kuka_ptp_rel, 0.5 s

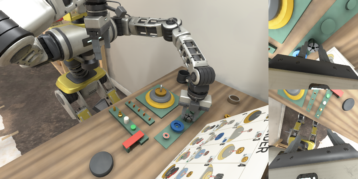R joints 118 24 -69 121 -51 102 -103, 229 -52 1072, 0 0 -100, 50 -87 0, 92. L joints 96 11 -114 58 107 -74 -28, 562 88 810, 0 0 -100, 94 33 0, 35. Torso joints 319. Base. Camera 639 -371 1289, -50 60 -63, 78 63 -1

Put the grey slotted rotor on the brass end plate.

L: PTP_REL {A1 4.24, A2 3.81, A3 0.57, A4 8.22, A5 0.24, A6 -1.41, A7 3.80}
L: GRIP(32.7)
